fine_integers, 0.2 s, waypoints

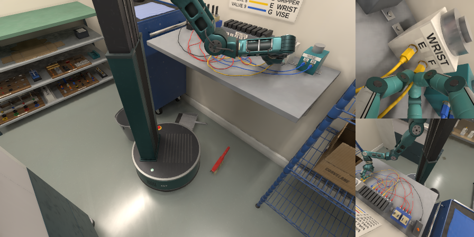R 628 83 929, 63 61 -48, 77 -46 43, 0, tips 0 -9 154, 5 3 149, -8 5 154. Base. Camera 163 -794 1391, -6 69 -72, 100 4 -3
62818,8267,92943,-20809,-15566,-15266,3,0,-918,15428,527,304,14851,-838,484,15449,0,0,0

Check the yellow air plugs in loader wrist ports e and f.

63129,8626,92752,-20753,-15620,-15340,0,0,105,14956,521,243,14927,398,-237,14814,6,0,10
